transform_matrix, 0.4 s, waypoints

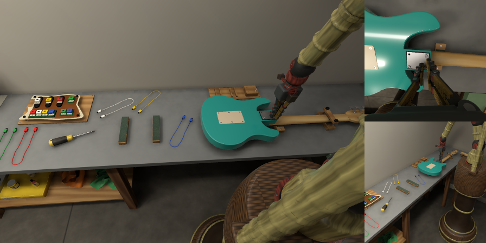R 512 -150 101, 0 0 -100, 12 -99 0, 7. Base. Camera -89 362 832, 62 -7 -78, -7 -100 3
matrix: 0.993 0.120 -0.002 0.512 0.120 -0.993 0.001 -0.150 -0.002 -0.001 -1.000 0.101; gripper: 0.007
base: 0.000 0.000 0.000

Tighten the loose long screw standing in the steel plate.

matrix: 0.993 0.120 -0.003 0.512 0.120 -0.993 0.003 -0.149 -0.003 -0.003 -1.000 0.103; gripper: 0.017
